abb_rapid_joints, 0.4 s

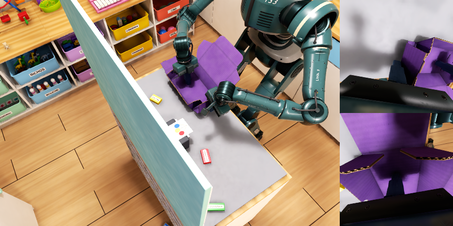R joints 38 21 -49 103 -128 97 145, 420 -45 826, 2 26 -96, -100 -4 -3, 0. L joints 54 47 -63 106 78 -82 -131, 430 157 854, -1 -30 -95, -5 -95 30, 0. Torso joints 381. Base. Camera 870 643 1859, -23 -48 -85, -85 52 -6
T_ROB_R: MoveAbsJ [38.4,21.4,-49.4,103.2,-127.7,97.0,144.9], vmax, fine, tool0;
T_ROB_R: g_MoveTo 0.0;
T_ROB_L: MoveAbsJ [53.9,47.2,-63.2,106.3,77.9,-81.9,-130.9], vmax, fine, tool0;
T_ROB_L: g_MoveTo 0.0;
Set_torso [381.3];
Set_base [0.0,0.0,0.0];

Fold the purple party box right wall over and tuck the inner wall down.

T_ROB_R: MoveAbsJ [37.8,21.3,-50.0,102.1,-128.1,95.9,144.0], vmax, fine, tool0;
T_ROB_L: MoveAbsJ [49.0,47.8,-57.0,105.8,89.1,-72.6,-137.3], vmax, fine, tool0;
T_ROB_L: g_MoveTo 15.0;
Set_torso [380.4];
Set_base [0.0,-0.3,-0.1];
